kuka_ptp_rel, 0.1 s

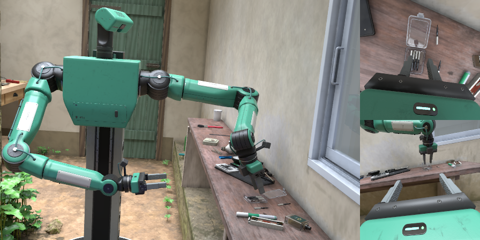R joints 45 7 -97 87 -136 -20 0, 383 290 852, 2 99 15, 100 -3 2, 96. L joints 37 85 -55 102 -120 86 122, 443 652 861, -7 41 -91, 98 19 0, 37. Torso joints 634. Camera 1806 234 1355, -98 7 -18, 6 100 7

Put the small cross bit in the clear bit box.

R: PTP_REL {A1 -0.04, A2 0.02, A3 0.02, A4 0.06, A5 -0.01, A6 0.04, A7 -0.06}
L: PTP_REL {A1 1.21, A2 -2.67, A3 0.28, A4 -1.37, A5 -2.33, A6 1.79, A7 -1.53}
L: GRIP(21.9)
